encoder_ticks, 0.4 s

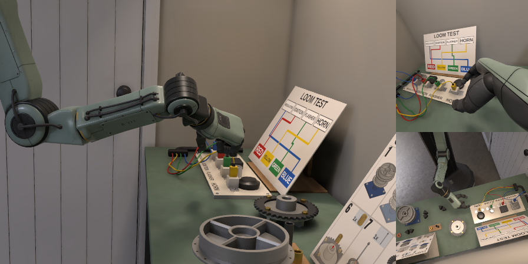R joints 40 14 96 47 -80 3, 617 -185 149, 27 66 -70, 93 -38 0, 34, tips 20 20 149, 20 93 150, 7 52 89, -13 48 80. Torso joints 707. Base. Camera -59 -1164 431, 52 83 -20, 85 -52 5
2505,2206,3144,2586,1140,2077,34,20,20,149,20,93,150,7,52,89,-13,48,80,707,0,0,2048

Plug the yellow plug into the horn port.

done
